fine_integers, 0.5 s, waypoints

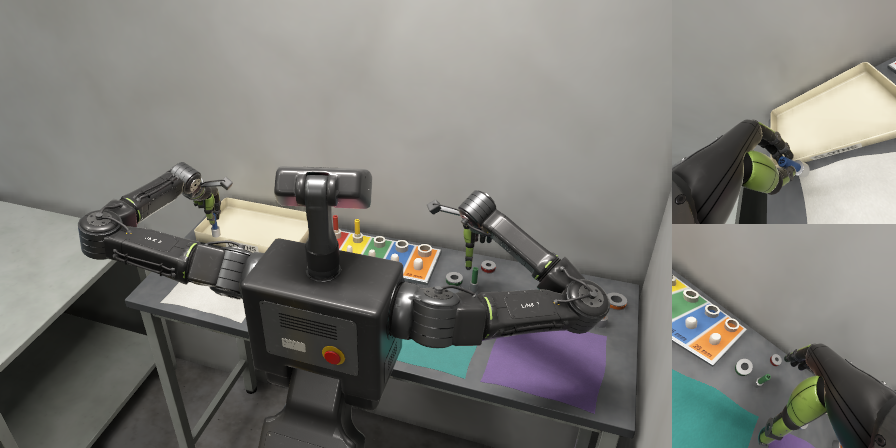R 438 -221 166, 0 0 -100, 100 0 0, 96, tips 15 -12 123, 21 106 124, 4 106 125, -13 107 122, -28 104 102. L 412 515 132, 0 0 -100, -96 -27 0, 6, tips 16 -36 124, 23 -58 125, 6 -56 125, -10 -42 56, -22 -42 51. Base. Camera -885 -416 1172, 76 32 -57, 36 -93 -5
43834,-22080,16597,-22203,-22207,35,9600,1492,-1204,12306,2112,10564,12424,394,10632,12533,-1255,10667,12163,-2816,10435,10223,41220,51515,13236,24988,-19030,24,598,1618,-3597,12420,2343,-5827,12477,612,-5562,12533,-1001,-4238,5602,-2181,-4150,5098,0,0,0

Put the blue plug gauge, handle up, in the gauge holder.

43885,-22109,16576,-22191,-22200,13,9600,1492,-1200,12307,2113,10562,12425,393,10631,12533,-1256,10666,12164,-2816,10434,10224,44753,33222,13213,23241,-21139,-41,0,1695,-5253,11837,2188,-5017,12190,554,-4600,12055,-1000,-4340,5601,-2143,-4150,5097,-10,-6,0
